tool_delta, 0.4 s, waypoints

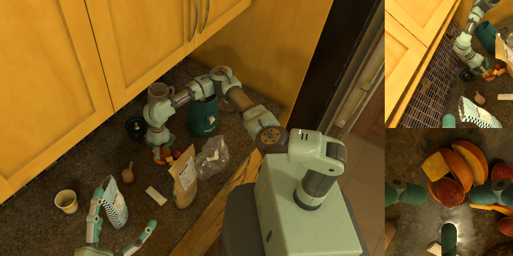R -127 1133 784, -2 100 -1, 86 1 -50, 48, tips 0 -32 133, 28 16 133, -27 16 133. L -162 689 302, 21 7 98, 96 20 -22, 142, tips 0 82 147, 71 -41 147, -71 -41 147. Base. Camera 2105, 1 78 62, 100 -1 0

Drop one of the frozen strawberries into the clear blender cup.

R493507539501504497501t500500500i500500500m500500500 L500500500500500500500 B500500500
